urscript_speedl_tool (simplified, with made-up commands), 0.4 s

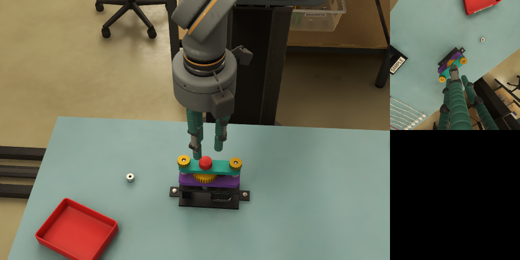R 3 688 557, 0 100 1, -100 0 8, 34. Base. Camera 857, -2 76 65, 100 2 0

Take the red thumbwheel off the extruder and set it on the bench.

speedl(in_tool([-0.001, -0.001, 0.096, 0.00, 0.00, 0.00]), a=5)
rq_move(187)
set_base([0.000, 0.000, 0.000])
